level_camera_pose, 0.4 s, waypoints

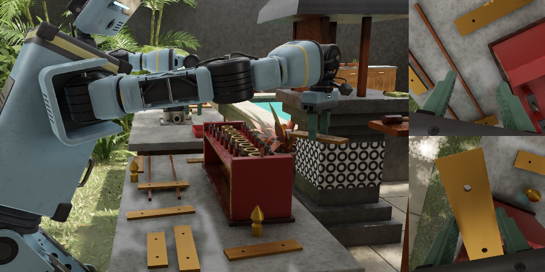R 310 234 1065, 0 100 0, -73 0 -68, 48. L -50 265 1680, 1 100 0, 86 -1 -52, 53. Base. Camera 506, 0 22 98, 100 1 0
R578558516500600500427500432048 L487566670501600500586499448053 B500500500

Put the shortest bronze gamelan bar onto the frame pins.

R560557527499600501464500407038 L487567670
